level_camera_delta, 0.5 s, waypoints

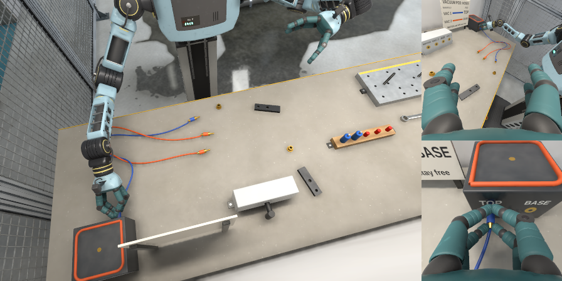R -345 764 122, 19 57 -80, -97 0 -24, 0, tips 19 -4 130, 19 6 131, -19 7 130, -19 -12 130. L 292 544 641, -82 35 -45, -56 -34 76, 112, tips 19 66 131, 19 -66 131, -19 -66 131, -19 66 131. Base. Camera 828, -3 89 45, 100 3 0

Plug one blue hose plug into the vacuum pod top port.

R499499502500500500501t500522486i500466475m500469478r500530480 L500500500500500500500
